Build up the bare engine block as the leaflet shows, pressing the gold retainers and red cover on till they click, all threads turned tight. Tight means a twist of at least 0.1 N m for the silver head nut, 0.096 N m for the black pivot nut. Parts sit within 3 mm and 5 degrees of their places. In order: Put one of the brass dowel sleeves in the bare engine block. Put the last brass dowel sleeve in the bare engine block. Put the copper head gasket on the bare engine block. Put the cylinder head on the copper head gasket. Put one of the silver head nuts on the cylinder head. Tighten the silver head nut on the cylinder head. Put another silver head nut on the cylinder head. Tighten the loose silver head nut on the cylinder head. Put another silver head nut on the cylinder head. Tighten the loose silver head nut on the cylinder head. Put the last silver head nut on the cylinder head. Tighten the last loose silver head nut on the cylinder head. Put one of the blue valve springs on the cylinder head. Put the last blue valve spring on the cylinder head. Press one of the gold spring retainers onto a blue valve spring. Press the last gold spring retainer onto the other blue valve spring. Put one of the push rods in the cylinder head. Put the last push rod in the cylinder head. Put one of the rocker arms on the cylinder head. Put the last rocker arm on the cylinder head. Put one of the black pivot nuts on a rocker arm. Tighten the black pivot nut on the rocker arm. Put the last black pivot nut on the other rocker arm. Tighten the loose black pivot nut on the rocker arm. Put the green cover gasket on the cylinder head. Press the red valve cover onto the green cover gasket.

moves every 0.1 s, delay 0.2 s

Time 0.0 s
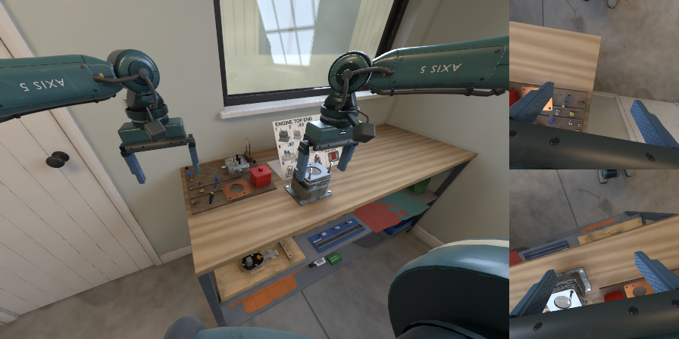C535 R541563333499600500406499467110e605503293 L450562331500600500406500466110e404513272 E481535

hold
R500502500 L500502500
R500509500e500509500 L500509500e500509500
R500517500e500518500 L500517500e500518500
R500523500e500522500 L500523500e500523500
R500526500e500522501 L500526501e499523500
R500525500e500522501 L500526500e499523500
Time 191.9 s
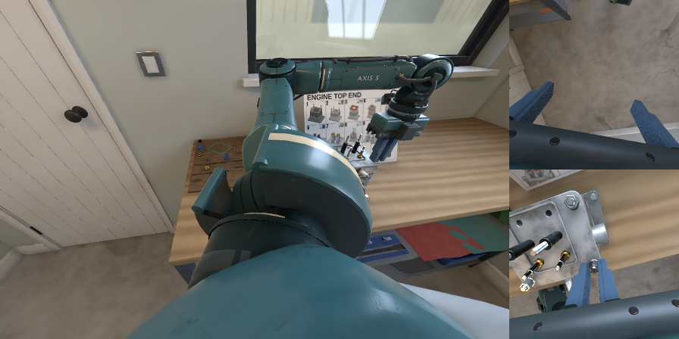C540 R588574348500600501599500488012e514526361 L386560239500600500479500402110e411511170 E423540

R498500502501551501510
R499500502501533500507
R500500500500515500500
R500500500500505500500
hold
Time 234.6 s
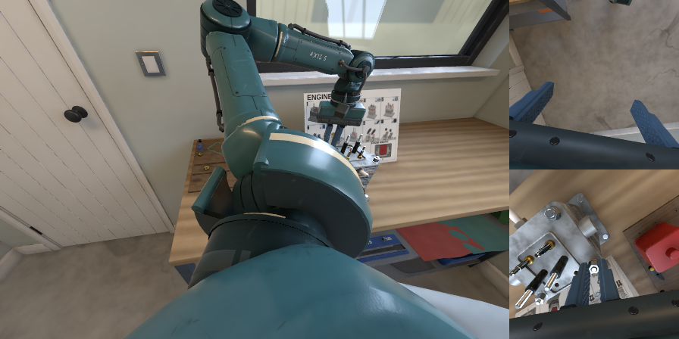C540 R559574364499600500409499542013e486504350 L386560239500600500479500402110e411511170 E423540

R498500501500554501500
R498501500500554501500e498511505
R498501500500554500500
R498501500500555500500
R498501500501555501500
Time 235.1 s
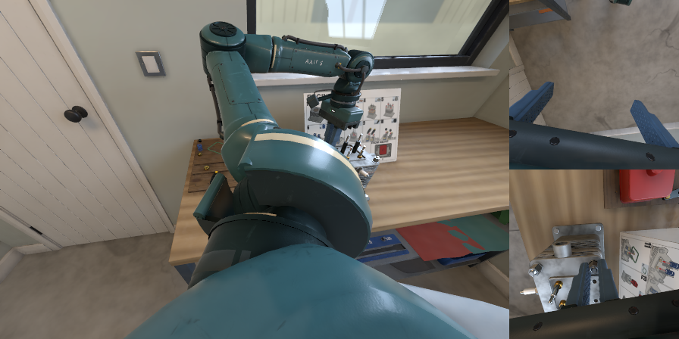C540 R559574364499600500489500599012e484512353 L386560239500600500479500402110e411511170 E423540

R498501500501554501500
R498501500500554501500e499508503
R498501500500554501500
R498501500500554501500
R497501500500555501500
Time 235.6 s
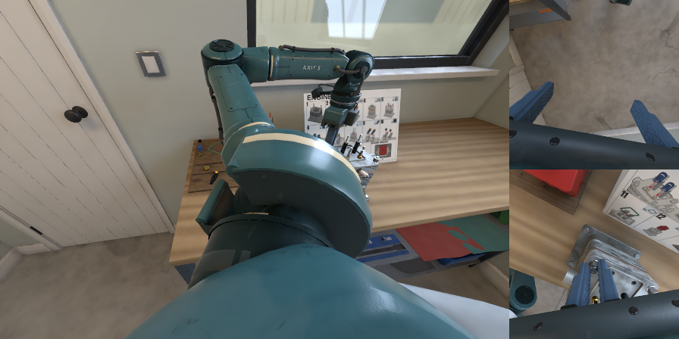C540 R559574364499600501580500561012e484518355 L386561239500600500479500402110e411512170 E423540

R497501500500555501500
R497501500500555501500
R497501500500555501500
R497501500500551501510
R497501500500533501507
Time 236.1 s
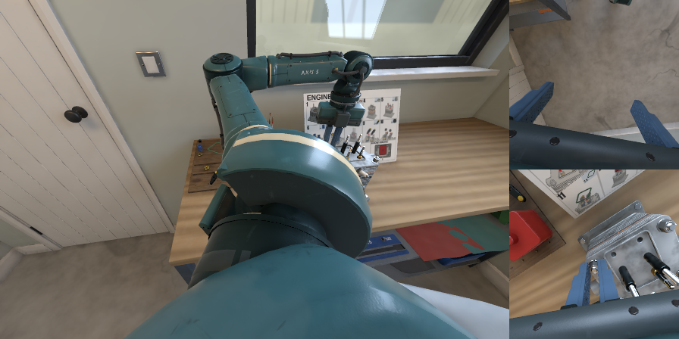C540 R559574364500600501588501453014e484524357 L386561239500600500479500402110e411512170 E423540

R499500500500515500500
hold
hold
hold
hold
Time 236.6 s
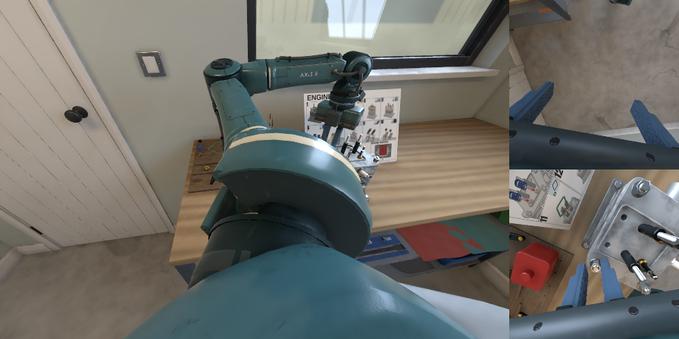C540 R559574364499600501576501435019e484525357 L386561239500600500479500402110e412512170 E423540

hold
R500500500500477500500e501492498
R500500500500454500500
R500500500500445500500
R500500500500445500500
R500500501500445500500
R500500501500445500500
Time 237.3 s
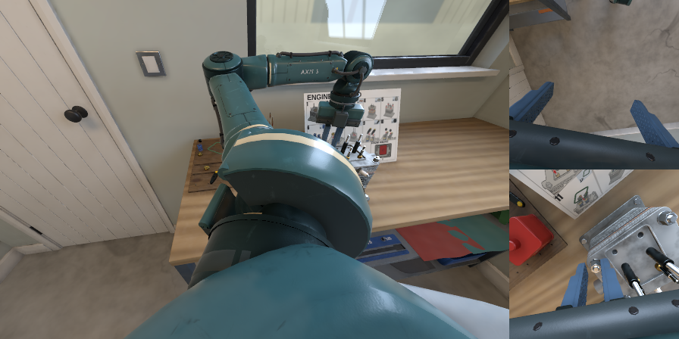C540 R559574364499600501600501495020e484521356 L386560239500600500479500402110e412511170 E423540

R500500500500445500500
R500500500500445500500
R500500500500445500500
R500500500500444500500
R500500500500445500500
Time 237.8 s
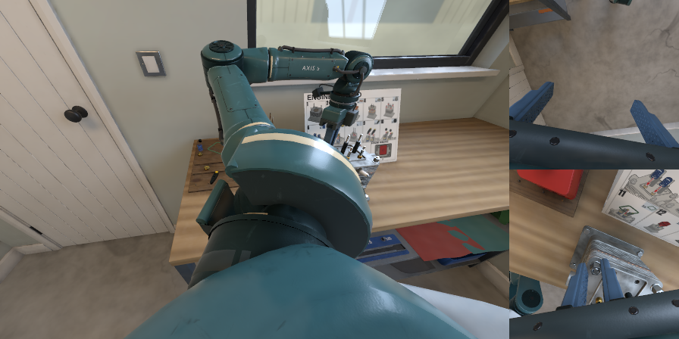C540 R558574365499600501546500589019e484516354 L386560239500600500479500402110e412511170 E423540

R500500499500445500500
R501500500500445500500
R501500500500445500500e504484494
R500499500500445500500
R500499499500445500500
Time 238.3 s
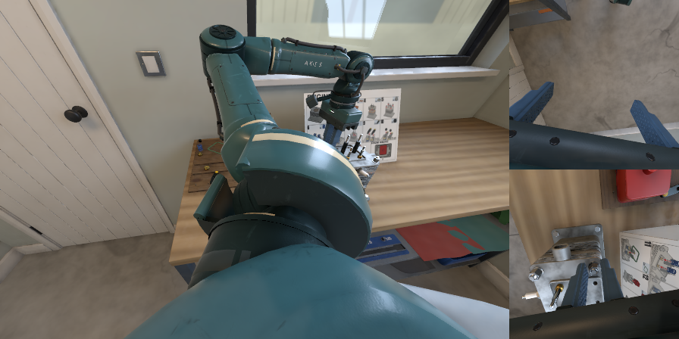C540 R559574364499600501454499589019e485509352 L386560239500600500479500402110e412511170 E423540

R500500500500446500500
R500500501500446500500
R501500500500445499500
R501500500500449499500
R500500500500467500500
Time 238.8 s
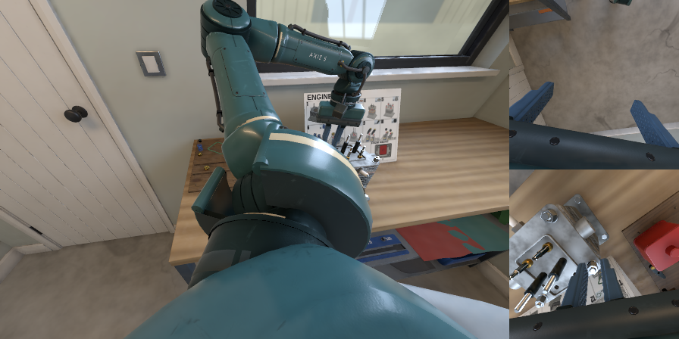C540 R558574365498600501400498506019e488501348 L386560239500600500479500402110e412511170 E423540

hold
hold
R500500500500500500490
hold
hold
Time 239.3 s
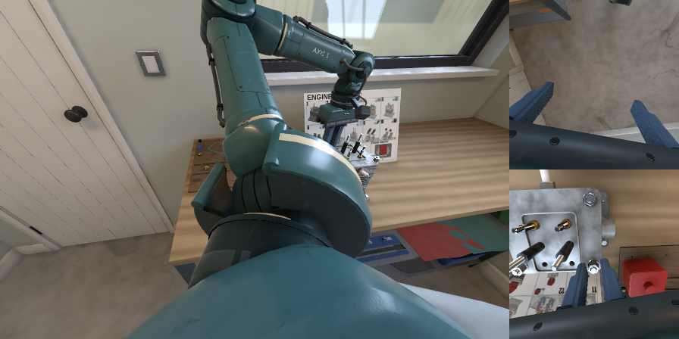C540 R559574365499600500406499467019e489499347 L386560239500600500479500402110e412511170 E423540

hold
R499500499500504500500
R499500499500523500495e497504502
R499500499500544500500
R499500499500553500500
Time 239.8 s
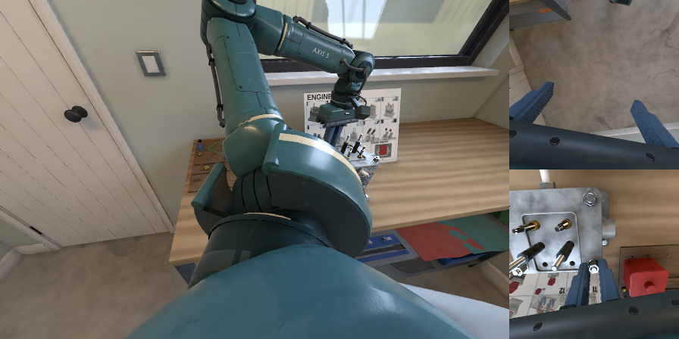C540 R559574365499600501404499473014e488499347 L386560239500600500479500402110e411511170 E423540

R498500499500555501500
R498500500500555501500e496514507
R498500500499554501500
R498500500500555501500
R497500500500555501500
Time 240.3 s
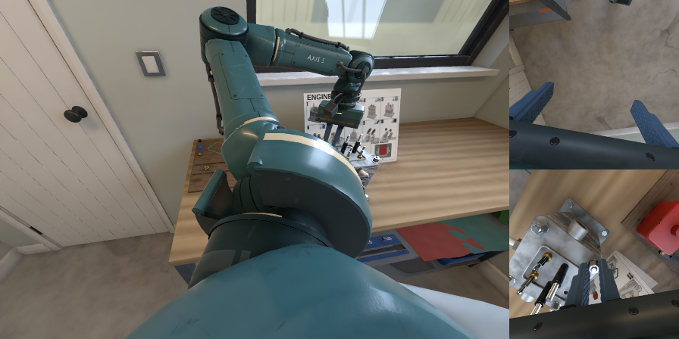C540 R559575365499600501431499573014e485508352 L386561239500600500479500402110e411512170 E423540

R497500500500556501500
R497501500500555501500e498510503
R497501500500554501500
R497501500500555501500
R498501500500555501500
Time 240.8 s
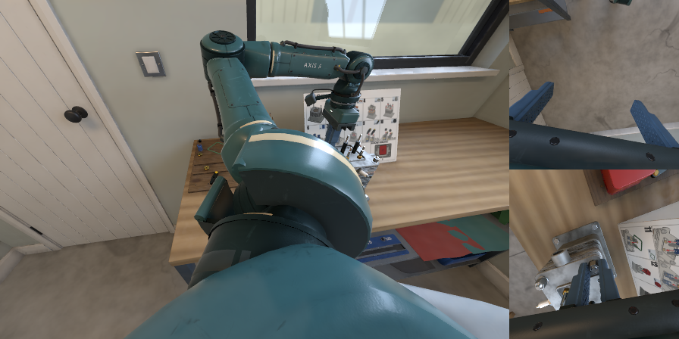C540 R559574364499600501517499598014e484515354 L386560239500600500479500402110e411512170 E423540

R499501500500555500500
R499501499500555500500e499508502
R498501499500555501500
R498501499500555501500
R498501498499556501500
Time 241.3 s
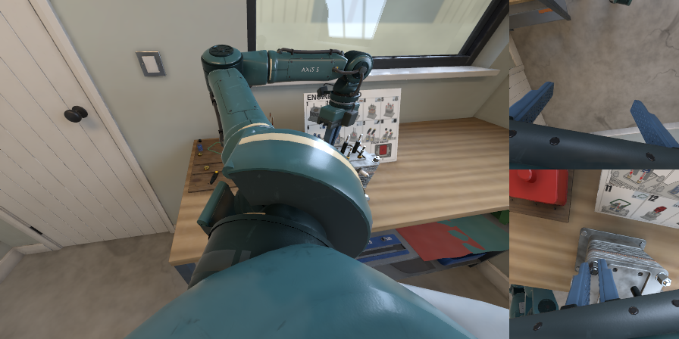C540 R559574365500600501596500526012e484520356 L386560239500600500479500402110e411511170 E423540

R497501498499556501500
R497501498499552501510
R496501498500534501507
R499500500500515500500
hold
